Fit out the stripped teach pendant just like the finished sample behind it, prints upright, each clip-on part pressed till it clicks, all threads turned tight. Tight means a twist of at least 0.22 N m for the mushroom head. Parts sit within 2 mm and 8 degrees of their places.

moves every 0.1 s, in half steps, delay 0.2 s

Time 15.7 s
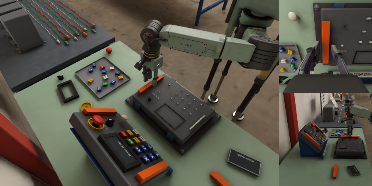C550 R509653399500600500565500424035e595596371

R497502592e462506516
R500500601e458494525
R501498597e461490528
R500502581
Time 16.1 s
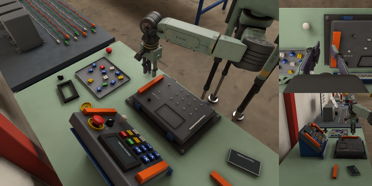C550 R509652413500600500565500424035e589598373

R500512558
R499520537
R498526516
R499530504
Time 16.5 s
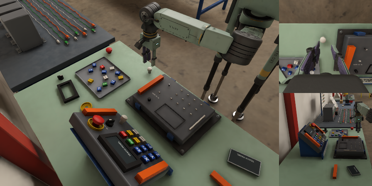C550 R509653430500600500565500424035e582596378

R502522501
R500512500
hold
hold
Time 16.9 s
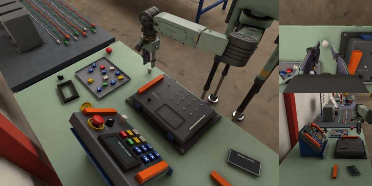C550 R509659434500600500565500424035e580598378

R500500500
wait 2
R500510500
R500520500499500502500
R500526500
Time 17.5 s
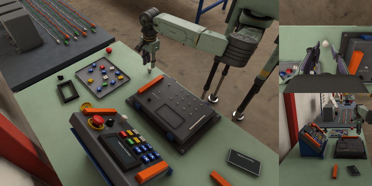C550 R509659433500600500565500424035e580599378

R501528498
R500524500
R500518500
R502512501
